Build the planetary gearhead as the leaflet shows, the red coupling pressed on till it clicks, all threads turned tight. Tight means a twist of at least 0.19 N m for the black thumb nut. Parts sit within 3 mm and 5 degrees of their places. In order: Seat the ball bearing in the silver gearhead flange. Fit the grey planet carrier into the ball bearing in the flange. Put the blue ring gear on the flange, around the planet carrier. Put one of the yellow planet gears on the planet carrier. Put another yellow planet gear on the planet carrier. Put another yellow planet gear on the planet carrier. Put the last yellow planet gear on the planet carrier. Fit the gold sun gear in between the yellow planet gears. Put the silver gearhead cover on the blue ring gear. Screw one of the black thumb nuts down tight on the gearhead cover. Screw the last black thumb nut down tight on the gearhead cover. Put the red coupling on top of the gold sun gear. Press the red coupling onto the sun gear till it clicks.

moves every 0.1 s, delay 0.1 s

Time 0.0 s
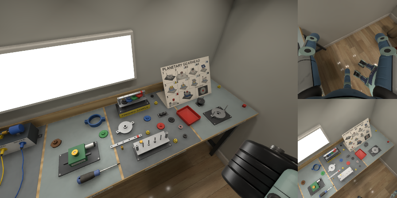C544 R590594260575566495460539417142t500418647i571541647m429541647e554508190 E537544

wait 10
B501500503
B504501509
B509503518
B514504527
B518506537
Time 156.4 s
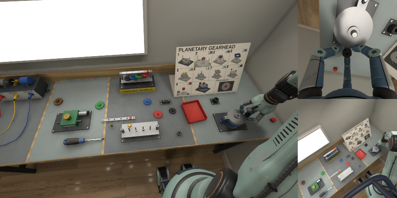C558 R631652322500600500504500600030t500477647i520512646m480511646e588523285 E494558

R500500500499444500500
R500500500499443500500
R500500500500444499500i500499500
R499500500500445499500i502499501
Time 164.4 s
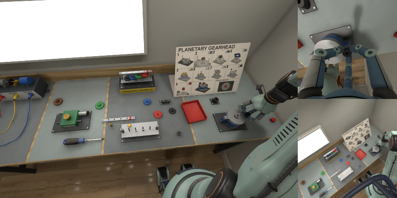C558 R631652322500600501572501430019t500482645i515506647m487512647e588523285 E494558

R496500499500559501500
R496499499500555501500t500504499i489498496m507492496
R496499500500549501500t500501500i498500500m501499500
R497500501500537500500t500499500i501501500m498501500
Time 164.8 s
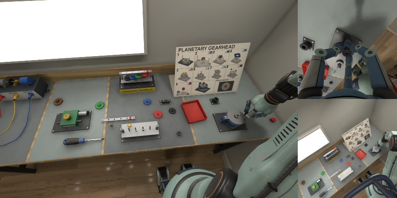C558 R631652322500600500495500400020t500481646i516506647m487512646e588523285 E494558

R497500501500519500500t500497499i502502499m496502500
R498500500i501502499
hold
Rt500501500
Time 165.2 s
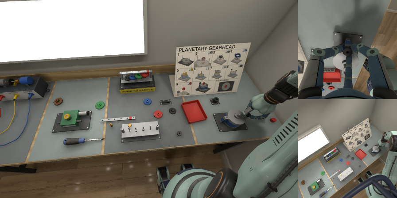C558 R631652322500600500470500405027t500478645i520508647m484514647e588523285 E494558

R500500500500494500500
R500500500500478500500
R500500500500462500500t500501500
R500500500499450500500i499500499
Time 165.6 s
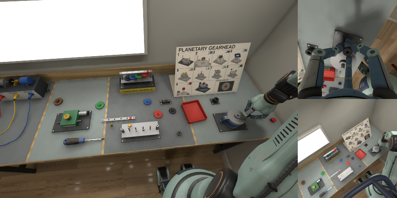C558 R631652322500600500493500400027t500479645i519509647m484515647e588523285 E494558

R500500500499444499500
R500500501500441499500
R499500500500441500500
R500500500500441500500i499498500
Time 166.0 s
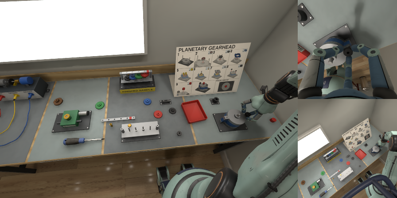C558 R631652322500600500570500429026t500480645i519510646m484515647e588523285 E494558

R500500500500442500500
R500500500499441499500
R500500500499442499500
R500500500500441500500
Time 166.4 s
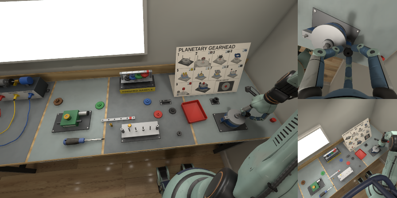C558 R631652322500600500600500509026t500480645i519508647m484515647e588523285 E494558

R500500500500440500500
R500500500499441499500i501500500
R500500500499441499500t500499500i503502500m498500500
R500500500500442500500
